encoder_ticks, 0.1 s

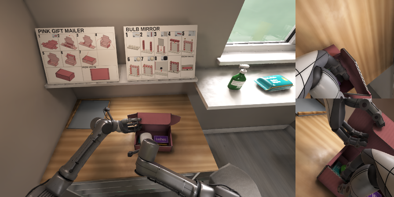R joints 16 10 -63 97 -14 -76 63, 481 39 822, 0 0 -100, 99 14 0, 0, tips 17 43 133, 25 59 135, 6 57 135, -11 55 131. L joints 9 22 -23 104 59 -58 126, 588 73 924, 30 -95 4, -18 -1 98, 39, tips 14 -22 133, 24 -74 134, 7 -80 135, -11 -79 132. Torso joints 872. Base. Head 2 45. Camera 135 4 1574, 71 3 -71, 4 -100 0
2229,2166,1327,3155,1885,1181,2767,0,17,43,133,25,59,135,6,57,135,-11,55,131,2154,2301,1788,3237,2721,1393,3483,39,14,-22,133,24,-74,134,7,-80,135,-11,-79,132,872,0,0,2048,2074,2557

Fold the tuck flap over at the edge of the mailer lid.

2229,2167,1328,3157,1886,1179,2767,0,16,57,129,23,49,132,7,54,133,-11,53,130,2154,2301,1788,3234,2722,1392,3483,50,13,-18,134,25,-84,136,7,-84,136,-11,-84,132,872,0,0,2048,2074,2557
